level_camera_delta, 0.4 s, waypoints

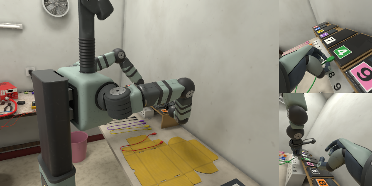R 167 430 1116, -38 50 78, 19 -78 59, 13, tips 14 21 91, 14 58 91, 5 36 62, -8 34 56. L 71 539 1328, 46 86 22, 45 -1 -89, 3, tips 14 -28 90, 15 -50 92, 5 -37 61, -8 -34 54. Base. Camera 647, 3 33 94, 100 -8 0

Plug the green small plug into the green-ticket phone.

R501501500500500500500t500500500i500500500m500500500r500500500 L510501504500500500505t500503500i499496499m500500501r500500501 B500500500
